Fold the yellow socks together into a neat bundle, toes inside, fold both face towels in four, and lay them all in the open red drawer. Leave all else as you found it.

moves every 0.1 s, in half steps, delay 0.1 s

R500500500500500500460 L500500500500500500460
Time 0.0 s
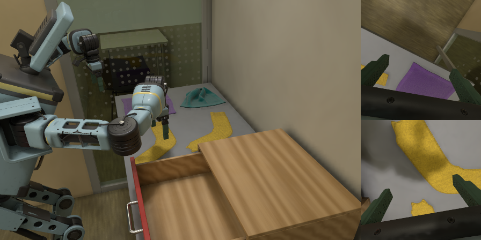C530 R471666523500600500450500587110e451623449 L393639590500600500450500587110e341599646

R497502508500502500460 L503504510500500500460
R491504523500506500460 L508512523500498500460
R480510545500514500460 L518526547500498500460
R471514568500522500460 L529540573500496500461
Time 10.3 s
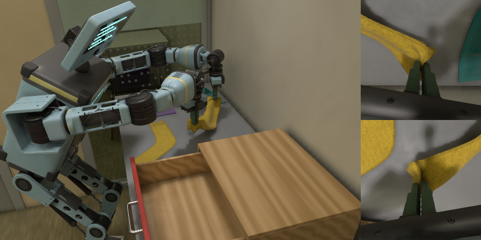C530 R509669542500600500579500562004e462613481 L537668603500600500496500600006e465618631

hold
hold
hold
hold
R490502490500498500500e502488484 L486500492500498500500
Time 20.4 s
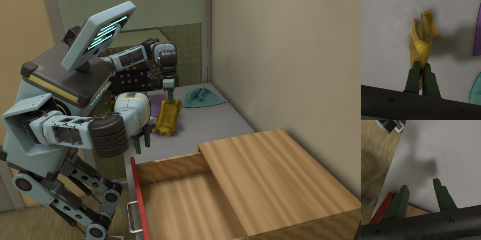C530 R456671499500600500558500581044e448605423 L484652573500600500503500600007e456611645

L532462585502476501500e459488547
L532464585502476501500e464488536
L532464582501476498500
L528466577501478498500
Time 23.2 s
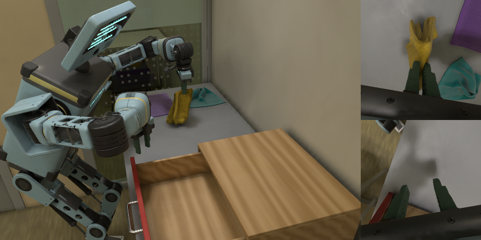C530 R456671499500600500558500581044e448605423 L498653583497599513476487596007e458609641

L517540436513500502500e542502432
R500498500 L516538437513500502500e538488424
L515544439512500504500e534496426
L515544439510500503500e530508428
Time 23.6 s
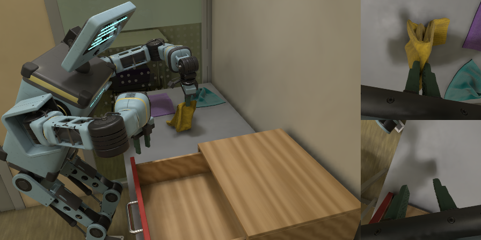C530 R456672499499600500558500581044e448606423 L502662570494597523477476594007e467609625

L513548441507500500500
L514554443506500502500
L514552443506500502500
L514552443507500500500
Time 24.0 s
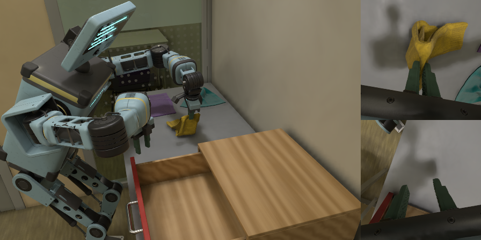C530 R456671499500600500558500581044e448605423 L505673557493596528477471593007e472614609

L513552445506500499500
L513550445504500501500
L513546448504500501500
L514540451504500501500
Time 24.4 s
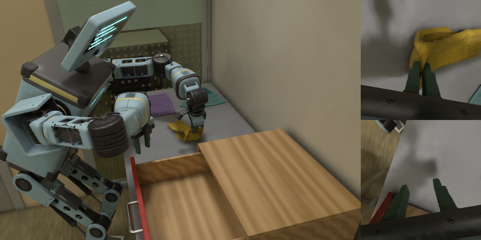C530 R456671499500600500558500581044e448605423 L508684544492594532477467591007e474620593

L510534455
L508528461
L507518473
L506512482
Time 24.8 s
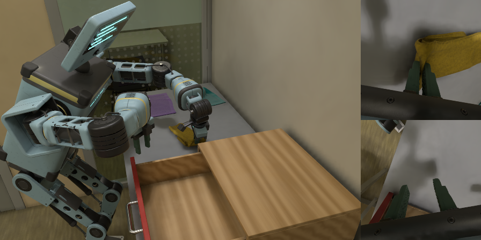C530 R456671499500600500558500581044e448605423 L510690536491594533477466591007e473625582

hold
hold
L500500500
hold
L500500500500500500540
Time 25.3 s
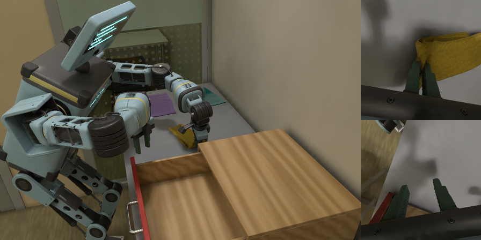C530 R456671499500600500558500581044e448605423 L510691535492594533477466591007e473626580

L500500500500500500540
L500498500500500500540
L500498500500500500535
hold
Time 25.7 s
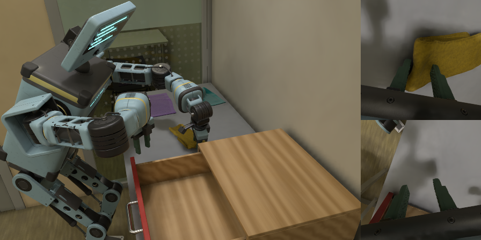C530 R456671499500600500558500581044e448606423 L510691535492594533477466591043e473626580

hold
hold
L501500498
L501498496
L501498496
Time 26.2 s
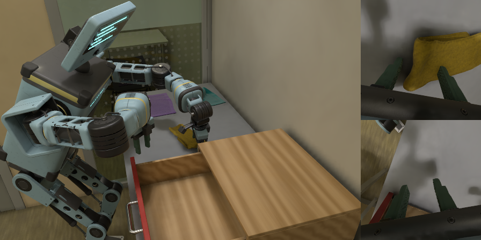C530 R456671499500600500558500581044e448606423 L510691535492594533477466591064e473625580

L501496496
L501496496
L501494496498500499500
L502482494494500498500
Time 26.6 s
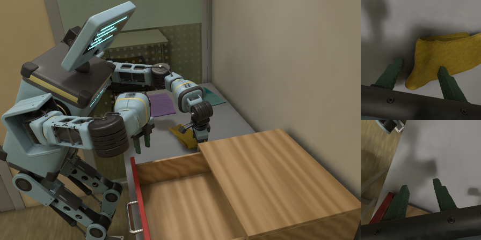C530 R456671499500600500558500581044e448606423 L510690534492594533477466591064e473625579

L502470494488500496500
L497464500482496494500
L491464516477492494500
L478478541477484491500
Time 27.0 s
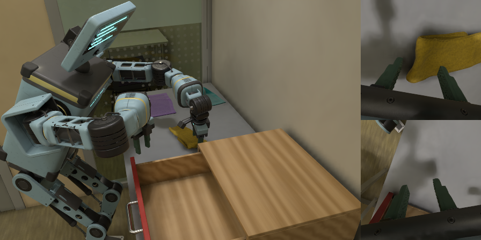C530 R456671499500600500558500581044e448606423 L510683533495597523474477594064e474621590

L465496566479478492500
L458506578479474492500
L458510578480474493500e472504628
L468510561485480497500e473500592
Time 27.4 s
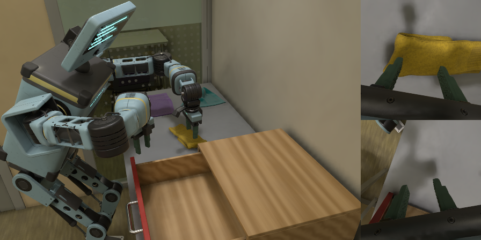C530 R456671499500600500558500581044e448606423 L503682548500600506458494590064e470621618

L480506538491488499500
L490502517497494500500
L496502505499498502500
hold
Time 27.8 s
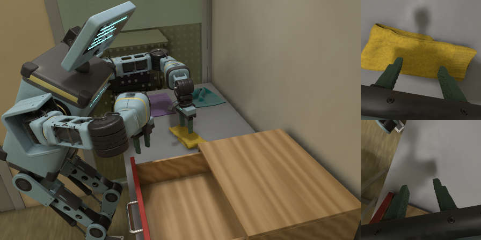C530 R456671499500600500558500581044e448606423 L499683555501600500450500587064e468621626

hold
L500504500
L501520498
L501538498502502501500
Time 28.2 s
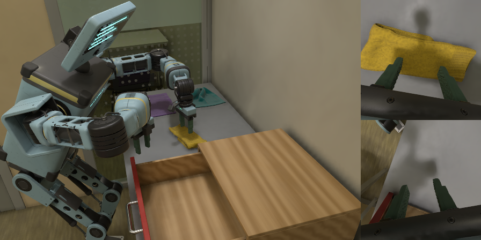C530 R456671499500600500558500581044e448606423 L499684555500600500450500587064e468622626

L503540500
L503532500
L500520500
L500512500
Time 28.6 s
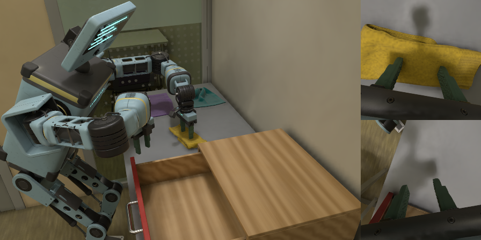C530 R456671499500600500558500581044e448606423 L499692555500600500451499587064e468625625

L499508502
L499506502
hold
L500506500
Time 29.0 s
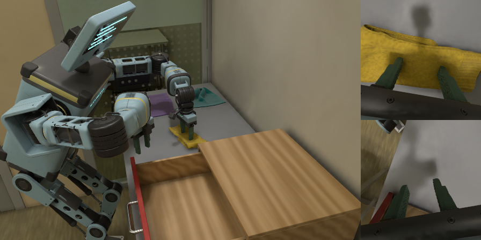C530 R455671499500600500558500581044e448606423 L499693555500600500451500587064e468625625

hold
L499506502
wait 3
L500506500502500501490
L501506498502500501490
L501506498500500500490
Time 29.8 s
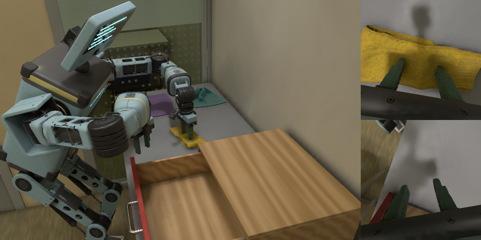C530 R455671499500600500558500581044e448606423 L500693554500600500451500587054e468626624

L501506498500500500490
L501506498502500501490
L501506498502500501490
L501506498500500500490
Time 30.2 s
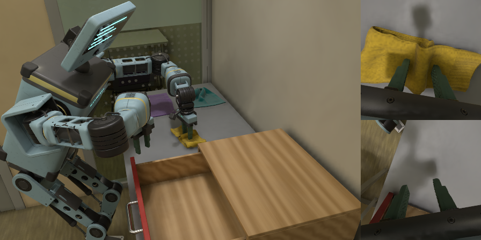C530 R456671499500600500558500581044e448606423 L500693554500600500451500587035e469626624

L501506498500500500490
L500504500500500503490
L500504500500500503490
L499504502500500500490
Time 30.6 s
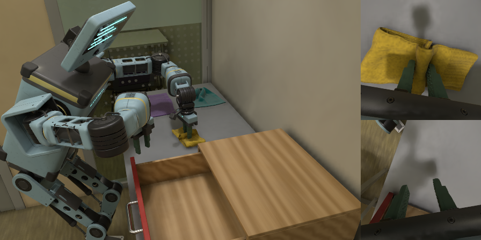C530 R456671499500600500558500581044e448606423 L500692553500600500451500587019e469626623

L497504500500500500491
L500506500502500501492
L500506500502500501493
L500506500500500500493
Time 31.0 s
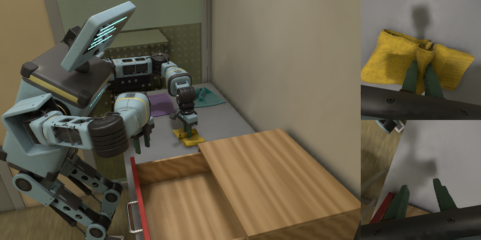C530 R455671499500600500558500581044e448606423 L500692553500600500451499587013e469625623

L499506502500500500493
L499498502500500500494
L499482502
L502456504500502500500
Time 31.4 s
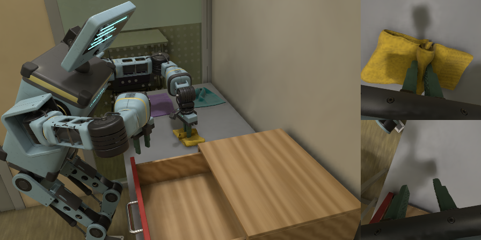C530 R456671499500600500558500581044e448606423 L500691554500600500451500587012e469625624

L506422509500506500500
L508404516500514500500
L512400524500526500500
L516412526502534501500
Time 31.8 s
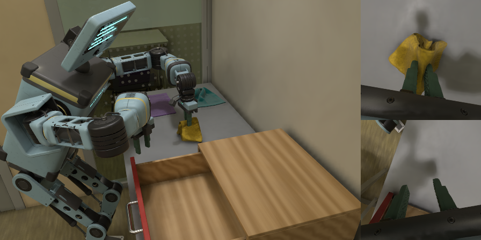C530 R456671499500600500558500581044e448606423 L502672557500600500461500592012e467616627

L515436523502530501500
L509464514500520500500
L504484505500510500500
L502496501
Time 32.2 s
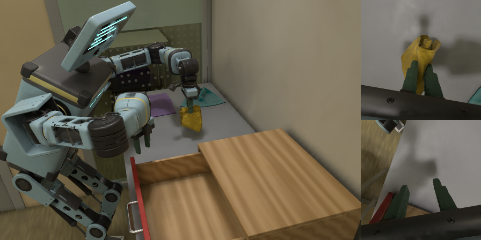C530 R456671499500600500558500581044e448606423 L504662561500600500476500597012e466612628

hold
hold
hold
hold
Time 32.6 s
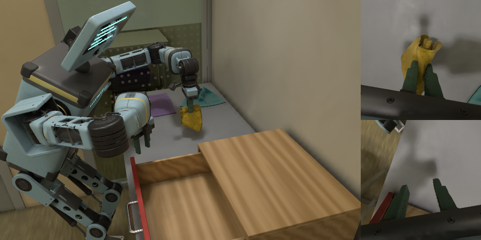C530 R456671499500600500558500581044e448606423 L504662561500600501476499597012e466612628

hold
hold
hold
hold
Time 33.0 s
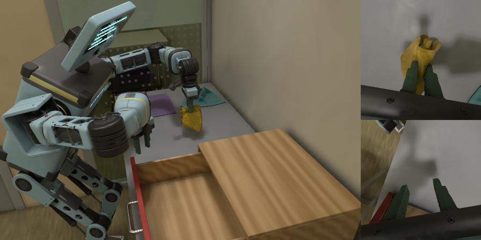C530 R456671499500600500558500581044e448606423 L504662560500600501476499597012e466612628

hold
hold
hold
hold
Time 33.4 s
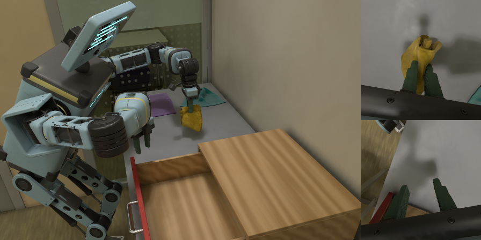C530 R456671499500600500558500581044e448606423 L504662560500600501476499597012e466612628

L502510494502502501500
L504522488504502501500
L506538475509500501500e517504460
L509548464514500505500
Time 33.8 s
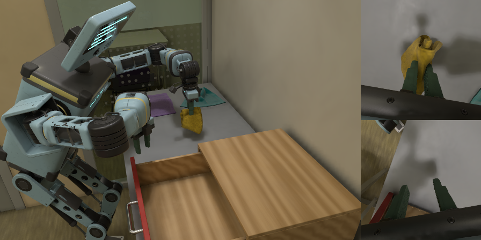C530 R456671499500600500558500581044e448605423 L505667558499600504476496597012e468613624

L512548452518500506500
L513546445524502505500
L513538441524502505500
L513534441522500504500
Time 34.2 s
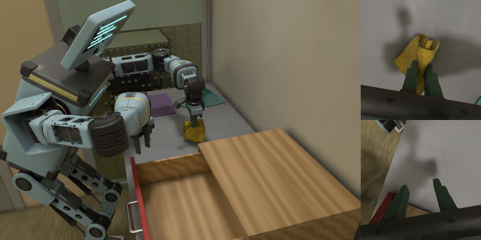C530 R456671499500600500558500581044e448605423 L508677546495598520477479595012e473617603

L514532443519500504500
L513528448513502502500
L511526454509502501500
L511526458
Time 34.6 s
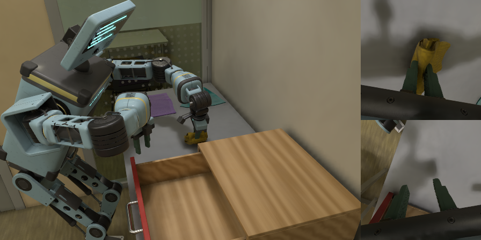C530 R456671499500600500558500581044e448605423 L510683534492595531478469592012e473621582

L511524458504500501500
L511522461
L507516470503500500500
L505510484
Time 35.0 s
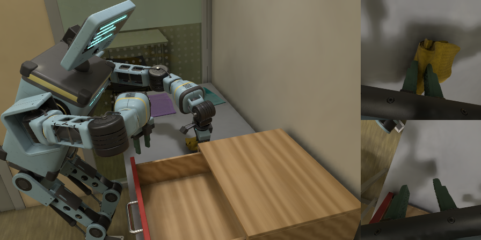C530 R456671499500600500558500581044e448605423 L512688526492594533478466591012e470625569

L503506492
L501502498
hold
hold
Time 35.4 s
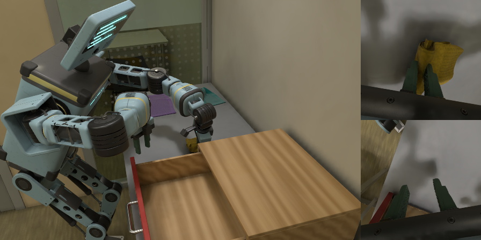C530 R456671499500600500558500581044e448605423 L513688525492594533478466591012e469626567

hold
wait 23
R500500500500500500492 L500500500500500500540
L501500498500500500540
L501500498500500500540
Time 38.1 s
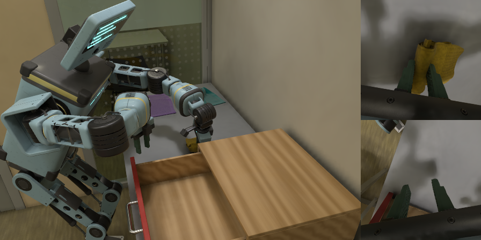C530 R456671499500600500558500581036e448605423 L513688525492594533478466591037e469626567

L500500500500500500527
hold
hold
hold
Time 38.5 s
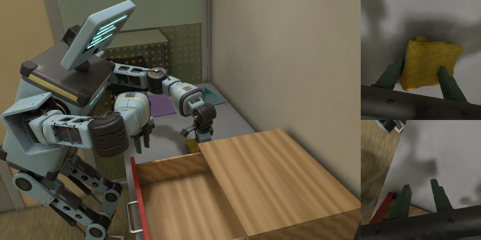C530 R456671499500600500558500581036e448605423 L513688525492594533478466591064e469626567

L500498497
L501496496
L501496496
L501494496
L502490494497500500500
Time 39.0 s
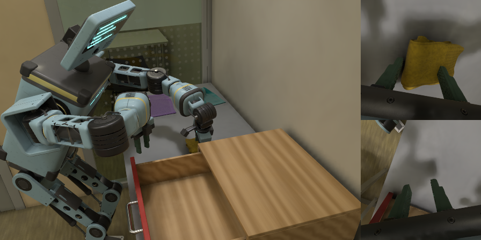C530 R456671499500600500558500581036e448605423 L513688524492594533478466591064e469625566

R500500503500498500500 L503478492492500497500
R500502507500494500500 L503464492486496495500
R501504523500480500500 L501458498481488492500
R500506547500454500500 L497466510483474490500
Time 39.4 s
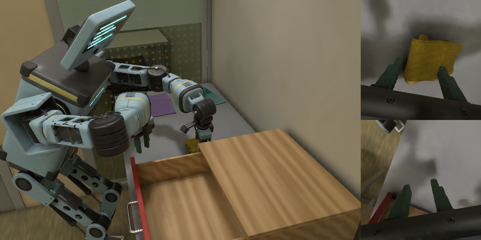C530 R456672500500600500555500583036e449605425 L513682523494596526475474593064e471621573

R502508573500430500500 L494480525485460489500
R502512593501412498500e543508591 L491494536488450489500
R502512603501402498500e542510599 L491502543491444489500
R503510606501398498500e534516606 L489504542493442490500
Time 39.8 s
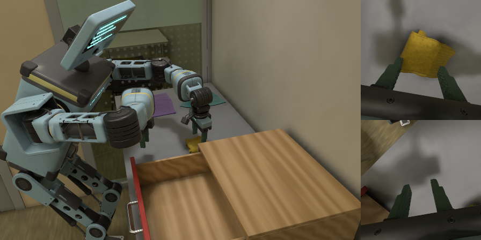C530 R456674518500600500502500600036e458608444 L512678529497599514445486582064e474619590

R503510606500398500500e526518603 L488504543491442491500
R503510606500396500500e518518605 L488502543490442493500
R501514604503398500500e509516603 L491502543489442495500
R502520600503402500500 L491504540491444496500
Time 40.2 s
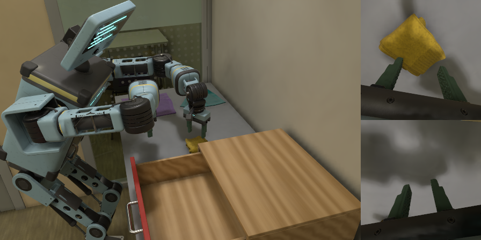C530 R456676541499600499431500572036e462611467 L509679538499600506414496551064e473619605

R501522584501418498500 L490504535492452497500
R501518560501442498500 L492502524494466498500
R503512534501464498500 L497502515498480499500
L499502504500492500500
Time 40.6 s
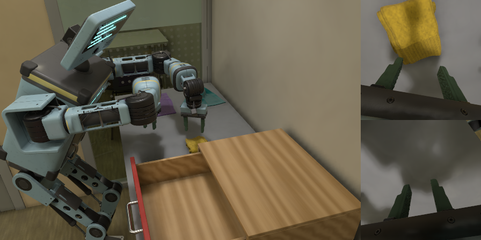C530 R456680557500600499404500527036e462616481 L508679545500600500402500522064e472620614

R502500501
hold
hold
B499501503
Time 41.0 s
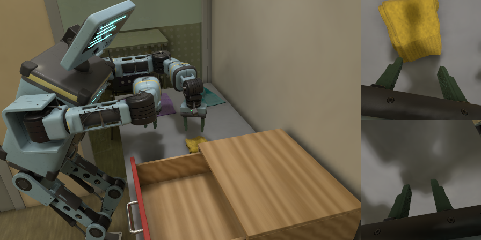C530 R457681558500600500403500523036e462616481 L508680545500600500402500520064e472620614

B498503513
B495505529
B492508544
B490511555
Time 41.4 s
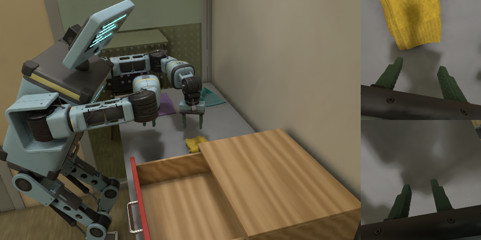C530 R454681565500600500402500517036e463616487 L506680555500600500401500514064e467620619

L499498502 B489513564
B488514569
B488514570
B489513566
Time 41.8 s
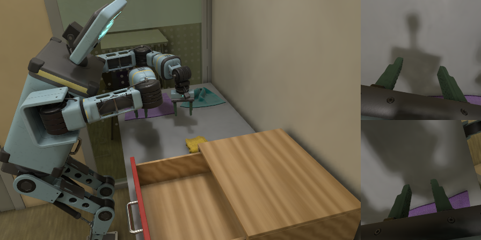C530 R439681590500600500400500495036e465616518 L492679593500600500400500492064e438620648

B490511559
B492509548
B494507535
B497504519
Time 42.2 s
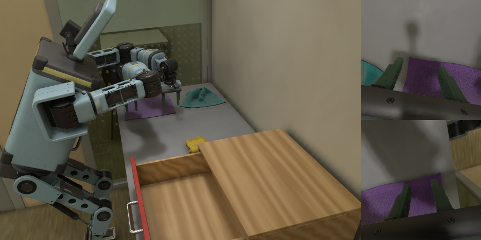C530 R426680605501600500402500480036e463616538 L477679615500600500403500477064e416620662

hold
hold
hold
hold
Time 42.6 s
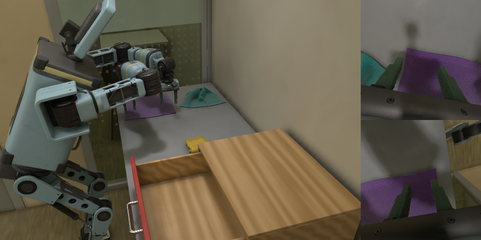C530 R425681606500600500402500479036e463616539 L477679616500600500403500476064e415620663

hold
R499510502 L499508502500500500472
R499528504 L498524503
R497544508500498500500 L495540506
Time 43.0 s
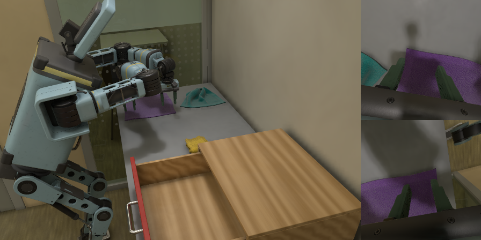C530 R425683606500600500402500479036e462617540 L476682617500600500403500476041e414621663

R497552508 L495544506
R498548506 L496544505
R499538504 L498536503
R499526502 L499526502
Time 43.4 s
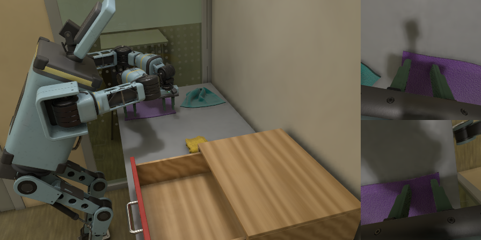C530 R425693608500600500402500478036e461624541 L476691618500600500403500476036e414626663

R500514500 L500516500
R500508500 L500510500
L500508500
L500506500
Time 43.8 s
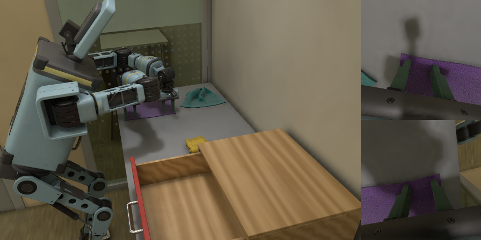C530 R425695608501600500402501478036e461624541 L476693618500600500403500476036e414627663

hold
hold
L499504502
R500506500
L500506500
L500508500
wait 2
R504506501499498502490 L496506499500500500490
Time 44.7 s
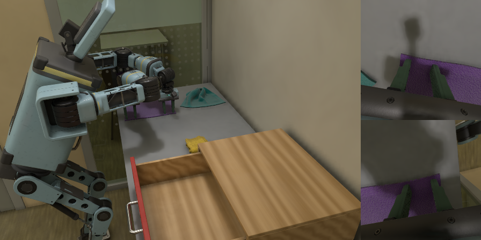C530 R425695608501600500402501478036e461624541 L476694618500600500403500476036e414627663

R509506501499498502490 L491506499500500500490
R510506503500500500490 L488508499500500500490
R509506501500500500490 L488506499500498500490
R512506501500500500490 L490506497500500503490
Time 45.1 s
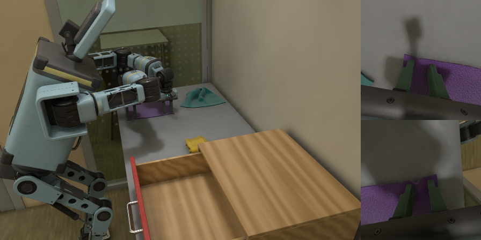C530 R426695608500600500403500477018e461625541 L474694618501600500403501476017e413627664

R507506500500500500491 L494508498499500502492
R507504500500502500492 L496506499500500500492
R503502500 L497504500500500500495
hold
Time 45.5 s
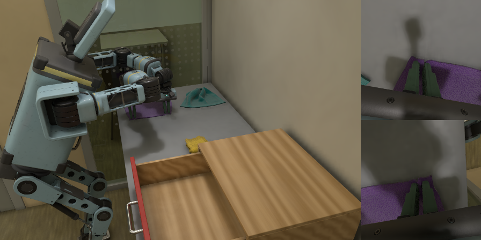C530 R427694609500600501402500478008e461625541 L473694617501600500403501476005e412627665

hold
R505486496 L504488501
R511466495 L511468498
R520440492499498502495 L522438494502500501490
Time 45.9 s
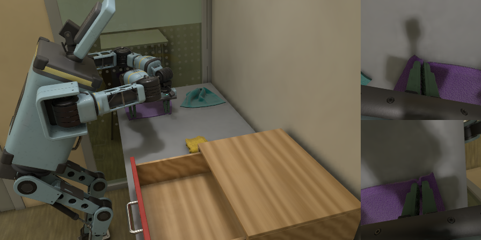C530 R429691608500600500402500478007e462623540 L474690617500600500403500476004e413626664

R529418491 L529416491
R532404486500496500500e514442473 L531404491500496500500
R535400483498494499500 L531402495500492500500
R537402480497488500500 L530400502500488500500
